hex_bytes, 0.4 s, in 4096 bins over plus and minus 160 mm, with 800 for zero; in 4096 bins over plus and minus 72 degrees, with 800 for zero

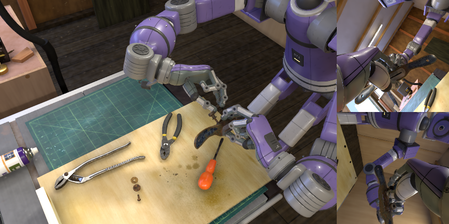R 122 550 504, 56 38 -74, 82 -15 55, 7, tips 16 35 124, 24 58 125, 6 55 125, -10 41 58. L 148 565 449, -67 49 56, 9 80 -59, 24, tips 15 -29 124, 23 -66 125, 5 -71 125, -10 -43 55. Camera 1618, 0 75 66, 100 -1 0

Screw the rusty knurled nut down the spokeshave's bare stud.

8027F980A8047FED55FFF7F27FA80A8008008008008008007FF80B7EC800800800800800800E80800800800800800800800800800800800800
